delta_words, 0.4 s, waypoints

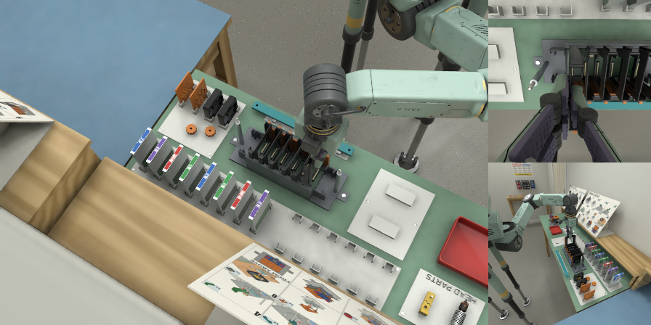R 64 990 431, 0 100 0, -86 0 51, 1. Base. Camera 1146, -8 92 39, 100 9 0

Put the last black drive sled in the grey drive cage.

R down 24 away 1 close 1 B500500500
